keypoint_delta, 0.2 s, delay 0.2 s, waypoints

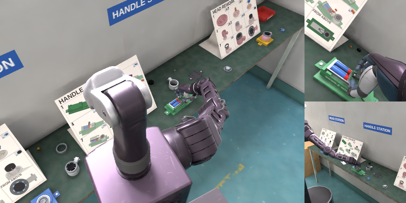R 139 982 815, -18 98 -2, -66 -11 74, 16, tips 13 19 91, 14 58 91, 5 37 56, -8 35 50, -18 34 45. Base. Camera 1025, 0 78 63, 100 0 0

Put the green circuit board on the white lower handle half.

R499497499498499504505501497t501502498i500496499m500500500r500499501l500500501 B500500500
